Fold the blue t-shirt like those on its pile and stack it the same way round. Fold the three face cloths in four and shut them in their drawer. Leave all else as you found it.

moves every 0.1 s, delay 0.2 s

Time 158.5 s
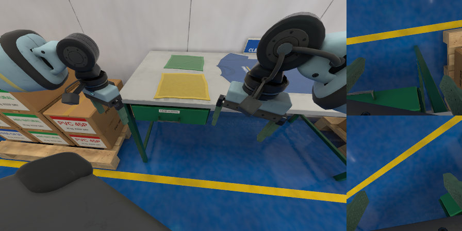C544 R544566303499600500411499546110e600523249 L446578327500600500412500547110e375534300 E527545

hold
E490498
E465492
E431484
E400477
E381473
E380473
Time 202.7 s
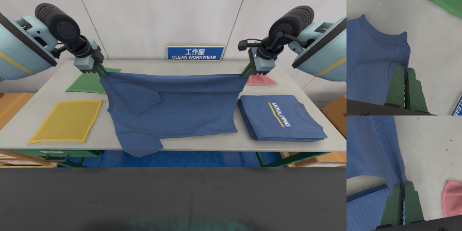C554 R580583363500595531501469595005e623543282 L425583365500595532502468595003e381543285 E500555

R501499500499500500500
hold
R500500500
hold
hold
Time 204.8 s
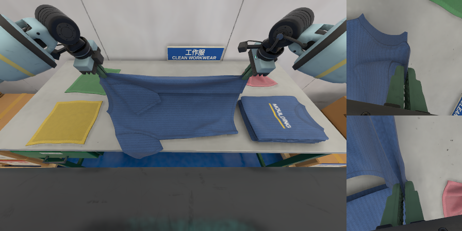C554 R580583361500595531501469595005e624543281 L425583363500595531501469595003e380543284 E500555

R500500490 L500500490 B511500500
R500500489 L500501489 B511500500
R500500487 L499500487 B512500500
R500500486 L499500486 B513500500
R500500486 L500500486 B514500500
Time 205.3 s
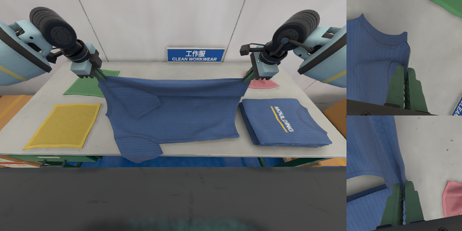C554 R580583356500595531501469595005e627543278 L425583357500595531502469595003e377543281 E500555

R500500486 L500501486 B515500500
R500500485 L500500485e493497492 B515500500
R501500484 L500500484e492496490 B516500500
R500500483 L500500483 B516500500
R500500483 L500499484 B517500500
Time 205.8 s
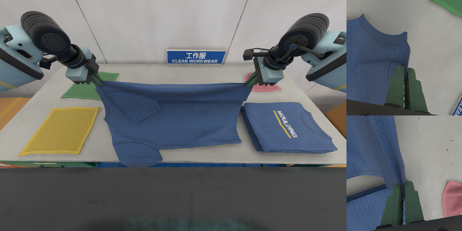C554 R580583348500595531501469595005e631544273 L425583349500595531501469595003e373543276 E500555

R500502483 L500501483 B517500500
R500500483 L499500483 B517500500
R500499483 L500500482 B517500500
R500499482 L500500482 B517500500
R500500483 L500500483 B517500500
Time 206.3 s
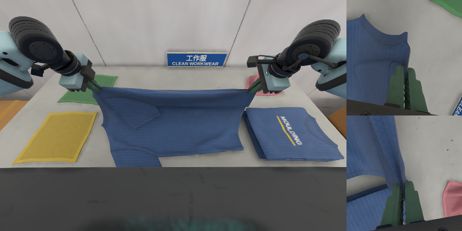C554 R580583339500595531501469595005e634544267 L425583340500595531501469595003e369543271 E500555

R500500483 L499500484 B517500499
R500500484 L500500484 B516500499
R500500484 L500500484 B516500500
R500500484 L500500484 B516500501
R500500485 L500500485 B515500500
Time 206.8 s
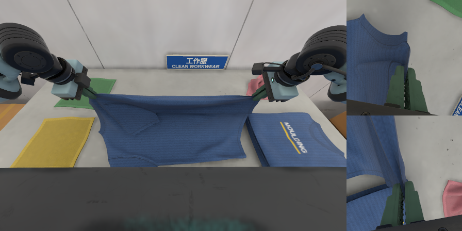C554 R580583330500595531501469595005e638544262 L425583331500595531501469595003e366543265 E500555

R500500486 L500500486 B514500500
R500500485 L500500485 B514500500
R500500486 L499500486 B514500500
R500500488 L500500488 B513500500
R500500489 L500500489 B511500500
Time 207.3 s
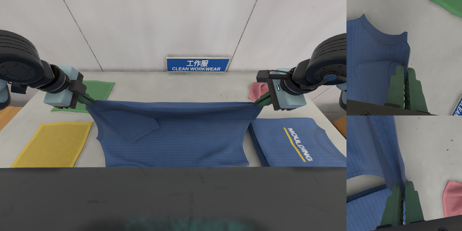C554 R580583322500595531501469595005e640543257 L425583323500595531501469595003e363543261 E500555

R500500489 L500500489 B510500500
R500499489 L500500490 B509500500
R501499491 L500500491 B508500500
R500500493 L499500493 B507500500
R500500494 L500500494 B506500500
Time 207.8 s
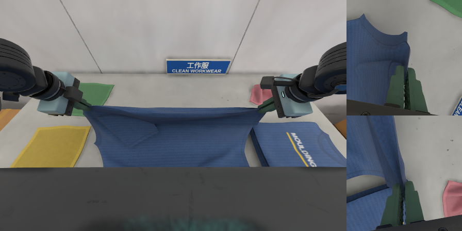C554 R580583316500595531501469595005e642543253 L425583317500595531501469595003e361543257 E500555

R500500495 L500500495 B505500500
R501500496 L500500496 B504500500
B503500500
R500500499 L500500499
hold
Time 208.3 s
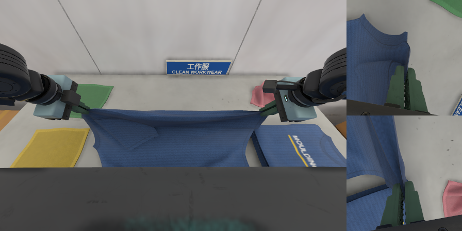C554 R580583312500595531501469595005e642543251 L425583314500595531501469595003e361543255 E500555

hold
L499499499
hold
L500500500
hold
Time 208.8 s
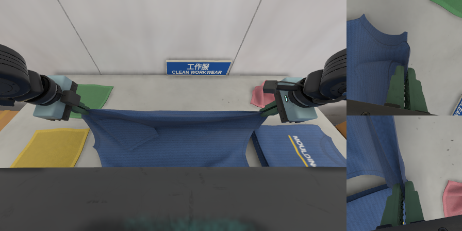C554 R580583312500595531501469595005e643543251 L425583314500595531501469595003e360543255 E500555

hold
hold
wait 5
R500503503 L500502503
R500506507 L500505507
R500508511 L500509511
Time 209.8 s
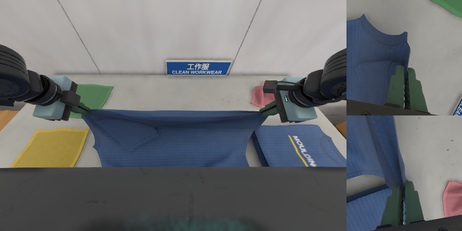C554 R580583312500595531501469595005e642543251 L425583314500595531501469595003e360543255 E500555

R501510513499500500500 L500510514
R501512516 L500511516499500500500
R500513517 L499513517
R500514517 L499514518
R501514518 L500514518
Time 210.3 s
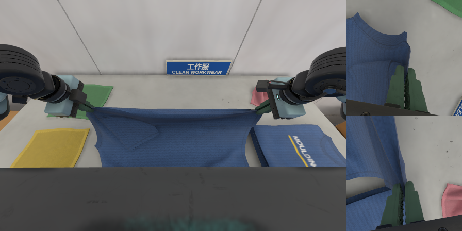C554 R580589319500595530501470595005e641545256 L425589321500595530501470595003e363545260 E500555

R501513518499500500500 L500513518
R501514517 L500513518499500500500
R500514517 L500514518
R500514518 L500514517
R501513517 L500514517
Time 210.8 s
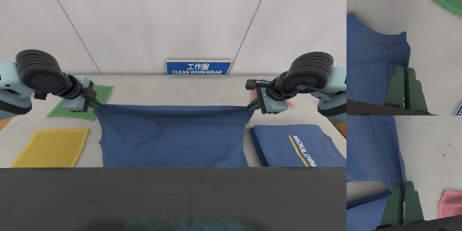C554 R580596328500596529501471596005e638548260 L424596330500596529501471596003e365548264 E500555

R501514517499500500500 L500514517
R501514517 L500514517499500500500
R500514517 L499513517
R500514517 L500513517e508502511
R501514517499500500500 L500514517
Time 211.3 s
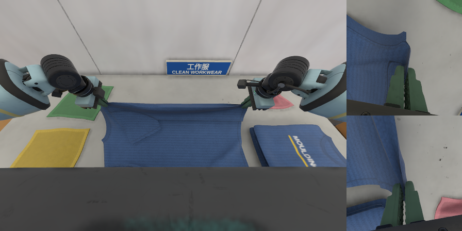C554 R580604338500596528501472596005e634552267 L425604340500596528502472596003e370552271 E500555

R501514517e492503511 L500514517499499500500
R500515517499500500500e491503511 L500515517
R500515517499500500500e491505511 L500515517499500500500
R500515516 L500515516499500500500
R501516515498500500500 L500516515498500500500
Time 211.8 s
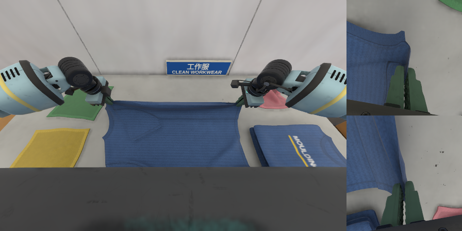C554 R580612347500596527501473596005e630554272 L424611348500596527501473596003e374554276 E500555

R500515516 L500515517
R501516516498500500500 L500516517499500500500
R501516516 L500516516498500500500
R500515517499500500500 L500515516
R500515517 L501515516499500500500
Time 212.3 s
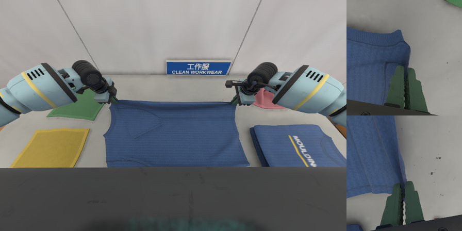C554 R581620355500597524501476597005e625558278 L425620357500597524501476597003e380558281 E500555

R500514517498500499500 L500514517499500500500
R500513517 L500513518498500500500
R500513517498500500500 L500513518498500500500
R501513518498500500500 L500512518498500501500
R501511519497500500500 L500511519498500501500
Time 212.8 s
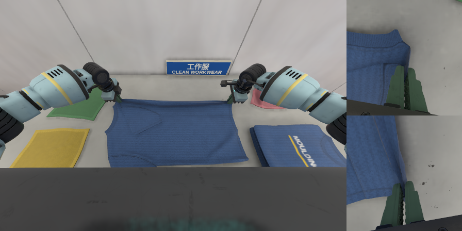C554 R581628364500598521501479598005e616562285 L425628366501598521501479598003e388562288 E500555

R500510519497501500500 L500511519497500500500
R500509518498501500500 L500510518497500500500
R500508516498500500500 L500509516498500500500
R500506514498500500500 L500506513498500500500
R500505510 L500504510
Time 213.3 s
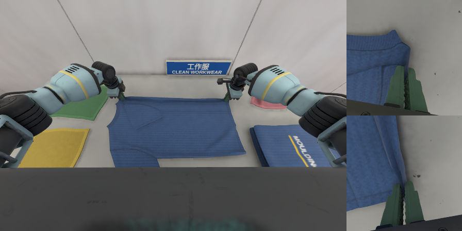C554 R581634374500599516502484599005e604564292 L425634376501599516501484599003e401564295 E500555

R500503505499500499500 L500502505
hold
hold
hold
R501500501500500500510 L500500501500500500510
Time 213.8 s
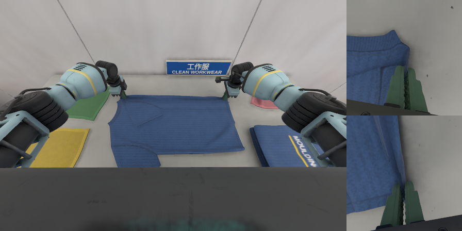C554 R581636378500599514501486599005e596565297 L425636380501599514501486599003e409565298 E500555

R501500501500500500515 L500500502500500500516
R500500501
R499500502500500500510 L500500501500500500510
L500500502
hold
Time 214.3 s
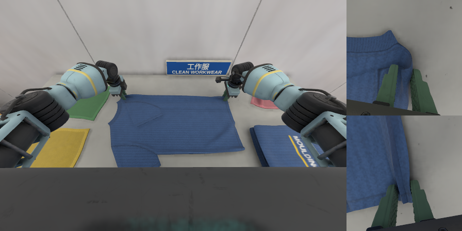C554 R581636379501599514501486599020e595565297 L425636380501599514501486599019e410565299 E500555

R500500501
hold
hold
hold
R501494505501500500500 L500494506
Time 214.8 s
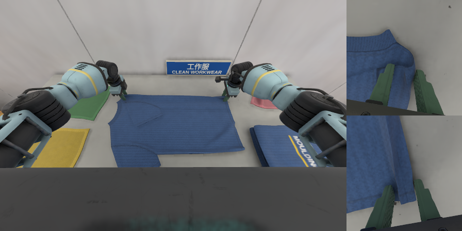C554 R581636379500599514501486599030e594565297 L425636381501599514501486599029e411565299 E500555

R501487510502500500504 L500487510502500500504
R500480509502500500500 L501480508
R500476502501500500504 L500476501501500501506
R500470491 L504470491500500500500e479484496
R500468481499500500500 L506468482498500500500e472483491
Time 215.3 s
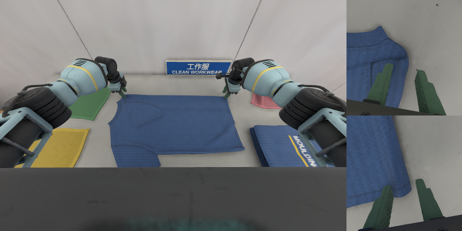C554 R581631382500599516501484599034e593562298 L425631384501599516501484599033e412562300 E500555

R500477475497500500500 L506476476
R500489474 L507489473497500500500
R500495477498500501500 L507496474
R500499477498500501503 L507499474498500500503
R499501477497500500500 L507501473498500500500
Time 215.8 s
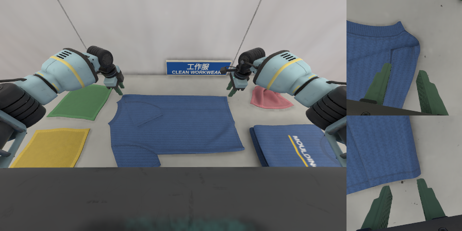C554 R581618372501599514501486599038e610557291 L428618373500599514501486599038e397557295 E500555

R499500477 L508500472497500500500
R499500477498500500500 L508500471
R500501476498500500500 L508500470498500499500e485498489
R500501476498500500500 L508501469498500500500e486498489
R499501475498500500500 L509501468498500500500e487499490
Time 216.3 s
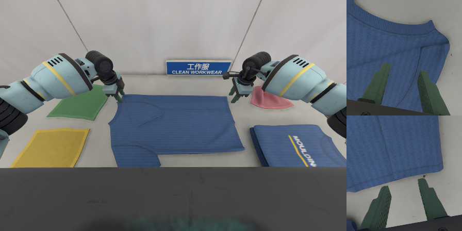C554 R581618361500599511501489599041e616557286 L432618360500599511501489599041e390557290 E500555

R499501475497500501500 L509502466497500500500
R499501475 L509501466
R499500475498500500500 L510500465498500500500
R499501474 L510502464497500500500
R499501474498500500500 L510501463
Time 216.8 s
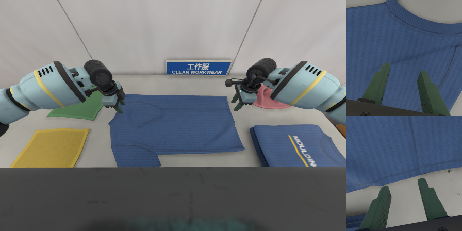C554 R580619347500600507501493600041e624557279 L437618342500600508501492600041e382557284 E500555

R499502473498500500503 L510502462498500500503
R499502473498500500500 L510502461498500500500
R499502472498500500500 L511502459498500500500e493500492
R499502472498500500500 L511502457498500500500e494500493
R499502472498500500500e509495487 L512502457497500500500e495502494
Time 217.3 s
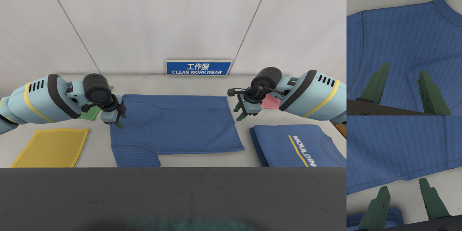C554 R579620332500600504501496600044e631557270 L443619320500600504501496600044e376559278 E500555

R499502474498500500500 L511503460
R499501477498500500500 L510502464498500500500
R499503480 L508503469
R499501486499500501500 L506502477
R500501492 L503501488
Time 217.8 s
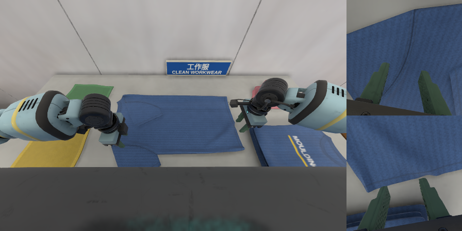C554 R579621318500600501501499600044e635556264 L448621298500600501501499600044e375561275 E500555

R500500498499500500500 L501500496
hold
hold
B499500500
B491500500
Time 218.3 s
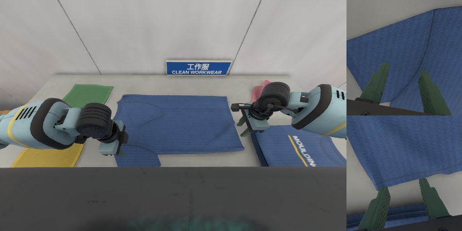C554 R579621315500600500501500600044e636556263 L450621294500600501501499600044e375562275 E500555

R500500499 B478500500
B469500500
B472500500
B486500500
L500502504499500500500
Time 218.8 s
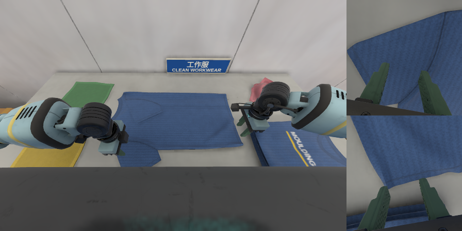C554 R579621315500600500501500600044e636556262 L450621294500600500501500600044e375562275 E500555

hold
hold
hold
hold
hold
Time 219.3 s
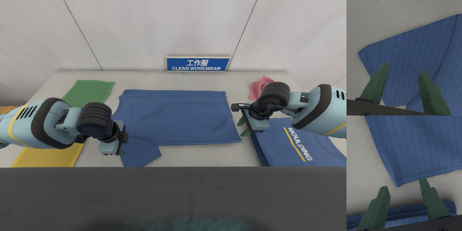C554 R579621315500600500501500600044e636556263 L450621294500600500501500600044e375562275 E500555

hold
hold
hold
R501501498 L501501495
R501503497 L503503491
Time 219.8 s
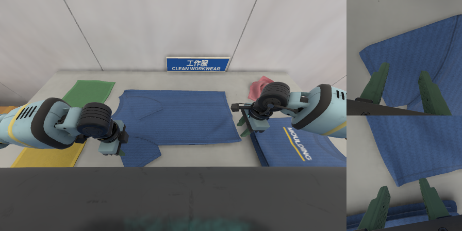C554 R579621315500600500501500600044e636556263 L450621294500600500501500600044e375562275 E500555

R502506496 L505506487
R503507495 L505507485
R503508494 L505509483
R502510494500500500497 L506511483
R502512494 L506512484
